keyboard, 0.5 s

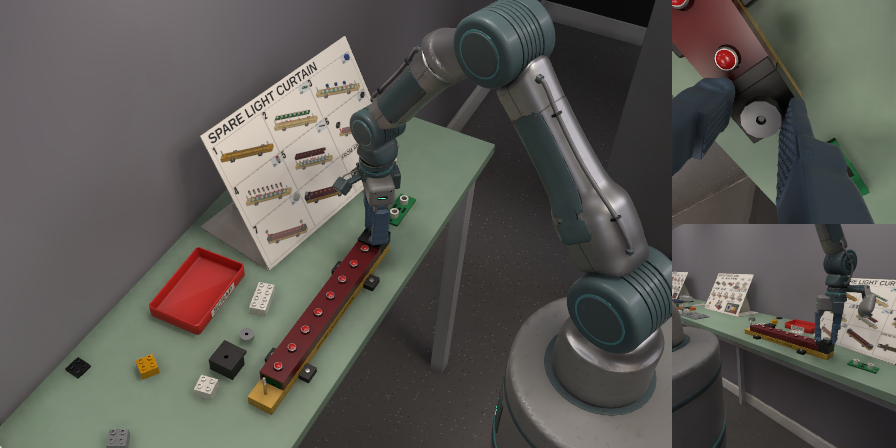R 72 1210 1193, 0 100 0, -18 0 98, 36. Base. Camera 1276, 0 71 70, 100 0 0

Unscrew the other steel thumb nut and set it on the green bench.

> d7 s4 e31 x36
